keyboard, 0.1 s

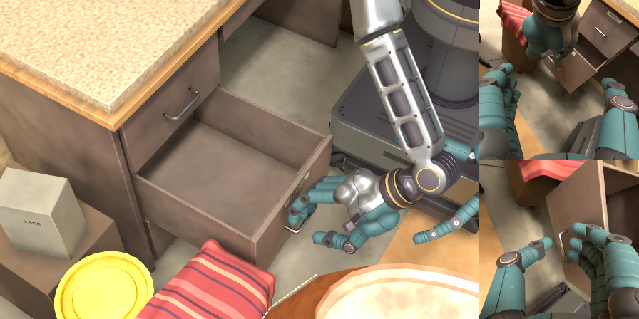R 143 1283 787, -64 76 12, -54 -56 62, 40, tips 0 -31 232, 37 41 235, 0 36 234, -37 33 235. L 376 1212 842, -95 30 1, -14 -49 86, 202, tips 0 120 232, 37 -117 234, 0 -117 234, -37 -117 234. Camera 1696, -2 79 61, 100 3 0

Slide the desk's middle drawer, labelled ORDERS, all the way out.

R> d9 r7 s6 z8 thumb 0 -5 0 index 0 3 -1 middle 0 5 0 ring 0 6 0 L> a1 r1
